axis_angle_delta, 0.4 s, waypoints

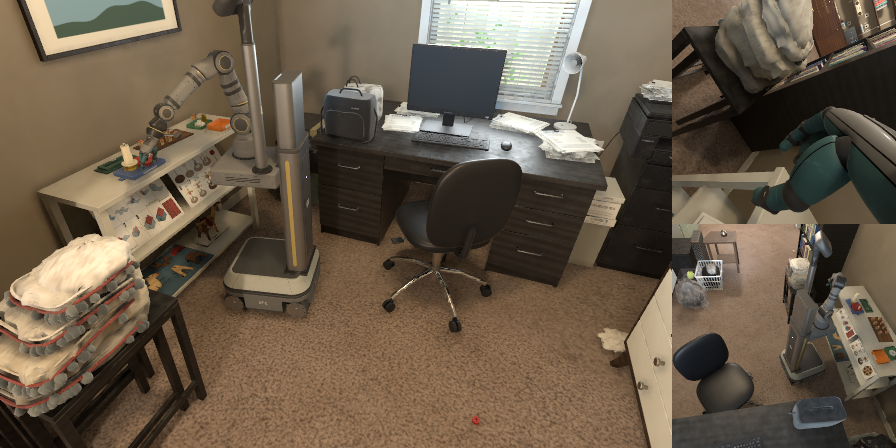R 341 349 947, 29 -6 -96, 19 98 0, 31, tips 13 10 104, 13 69 105, 5 37 63. Base. Camera -627 1684 1644, 13 -82 -56, -99 -15 0

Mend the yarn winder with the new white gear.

position: -11.9 6.3 -9.7; rotation: 0.31 0.56 0.77 12.7; gripper: 3.1; thumb: 0.0 0.0 0.0; index: 0.0 0.0 0.0; middle: 0.0 0.0 0.0
base: 0.0 0.0 0.0
